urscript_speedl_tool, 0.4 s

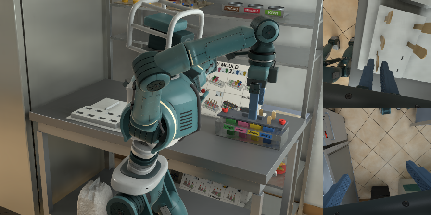R 260 438 1136, 0 100 0, 33 0 94, 110. L -76 815 2021, 0 100 0, 49 0 87, 14. Base. Camera 930, 1 36 93, 100 -2 0

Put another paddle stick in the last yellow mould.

speedl(in_tool([0.000, 0.000, 0.000, 0.00, 0.00, 0.00]), a=5) # right
rq_move(0) # right
speedl(in_tool([0.000, 0.000, 0.023, 0.00, 0.00, 0.00]), a=5) # left
rq_move(222) # left
set_base([0.000, 0.000, 0.000])
